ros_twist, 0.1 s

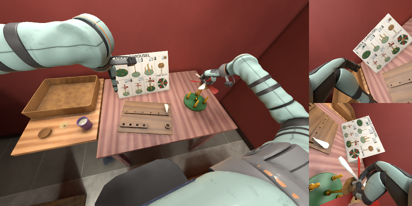R 454 -489 201, 10 -16 -98, 87 48 1, 0, tips 15 31 90, 16 45 92, 5 38 53. L 468 -2 335, 0 0 -100, -100 0 0, 81, tips 13 10 103, 18 -89 104, 3 -90 105. Camera 130 -30 604, 55 -24 -80, -35 -94 4

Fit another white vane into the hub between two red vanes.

right_twist: {linear: {x: 0.001, y: 0.001, z: -0.012}, angular: {x: 0.00, y: 0.00, z: 0.00}}
right_gripper: {position: 0.000}
right_thumb: {thumb_x: 0.000, thumb_y: 0.000, thumb_z: 0.000}
right_index: {index_x: 0.000, index_y: 0.000, index_z: 0.000}
right_middle: {middle_x: 0.000, middle_y: 0.000, middle_z: 0.000}
left_twist: {linear: {x: 0.000, y: 0.000, z: 0.000}, angular: {x: 0.00, y: 0.00, z: 0.00}}
left_gripper: {position: 0.081}
left_thumb: {thumb_x: 0.000, thumb_y: 0.000, thumb_z: 0.000}
left_index: {index_x: 0.000, index_y: 0.000, index_z: 0.000}
left_middle: {middle_x: 0.000, middle_y: 0.000, middle_z: 0.000}
